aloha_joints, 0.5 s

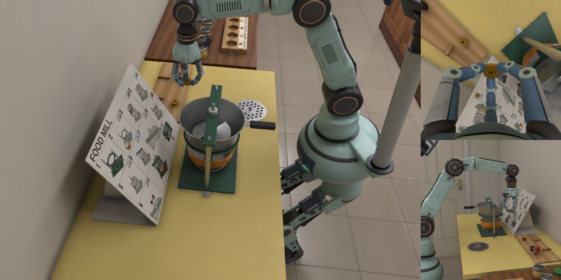R joints 17 14 76 3 79 -102, 486 -137 189, 1 0 -100, 9 100 0, 23, tips 0 -19 146, 17 10 146, -17 10 146. Torso joints 161. Base. Camera 682 814 882, -21 -67 -71, -97 26 4
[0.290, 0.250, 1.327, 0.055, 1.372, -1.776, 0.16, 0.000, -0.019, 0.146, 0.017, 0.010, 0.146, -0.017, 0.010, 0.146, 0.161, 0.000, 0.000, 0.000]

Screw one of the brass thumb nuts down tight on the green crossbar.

[0.195, 0.074, 1.337, 0.037, 1.540, -2.470, 0.06, 0.000, -0.007, 0.140, 0.002, 0.001, 0.138, -0.001, 0.000, 0.137, 0.161, 0.000, 0.000, 0.000]
